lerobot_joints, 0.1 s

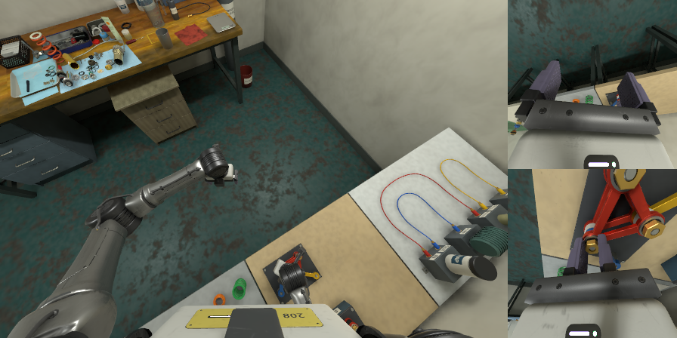R joints -45 2 -20 116 -13 -73 49, 82 -128 78, 0 0 -100, -49 -87 0, 20. L joints 40 31 -63 108 49 -98 63, 432 122 266, 0 0 -100, 0 -100 0, 94. Torso joints 664. Base. Camera 216 0 928, 37 0 -93, -1 -100 0
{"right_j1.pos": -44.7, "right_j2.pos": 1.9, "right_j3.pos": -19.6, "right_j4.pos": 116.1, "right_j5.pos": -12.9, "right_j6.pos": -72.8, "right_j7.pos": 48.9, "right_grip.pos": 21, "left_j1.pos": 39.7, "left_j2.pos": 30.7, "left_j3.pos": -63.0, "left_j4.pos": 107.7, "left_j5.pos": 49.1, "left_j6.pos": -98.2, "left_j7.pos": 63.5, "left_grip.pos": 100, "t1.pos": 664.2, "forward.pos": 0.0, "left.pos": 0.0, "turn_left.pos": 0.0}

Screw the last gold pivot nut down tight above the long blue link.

{"right_j1.pos": -45.4, "right_j2.pos": -0.5, "right_j3.pos": -17.6, "right_j4.pos": 116.1, "right_j5.pos": -13.2, "right_j6.pos": -72.8, "right_j7.pos": 52.4, "right_grip.pos": 37, "left_j1.pos": 39.7, "left_j2.pos": 30.6, "left_j3.pos": -63.1, "left_j4.pos": 107.7, "left_j5.pos": 49.0, "left_j6.pos": -98.3, "left_j7.pos": 63.6, "left_grip.pos": 100, "t1.pos": 664.0, "forward.pos": -0.1, "left.pos": 0.0, "turn_left.pos": 0.0}
